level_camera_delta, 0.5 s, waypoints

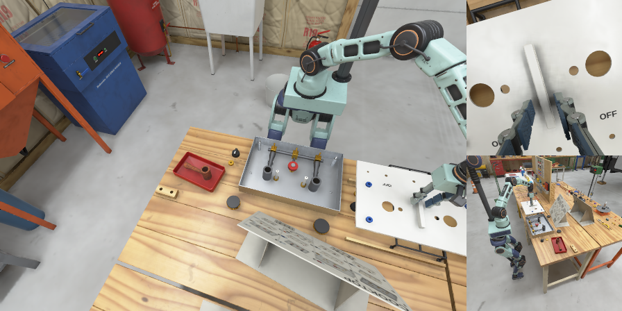R 604 769 308, -1 100 1, -95 -1 30, 34. Base. Camera 1717, -5 82 56, 100 6 0

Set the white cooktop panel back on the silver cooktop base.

R499508500500499498500 B500500500
